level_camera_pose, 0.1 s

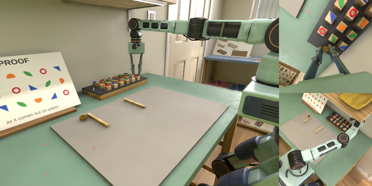R -20 243 1004, 0 100 0, -98 0 -19, 24. Base. Camera 301, 0 36 93, 100 0 0
R495561501500600500402500481024 B500500500

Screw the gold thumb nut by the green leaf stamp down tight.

R495560501500600500404500527013
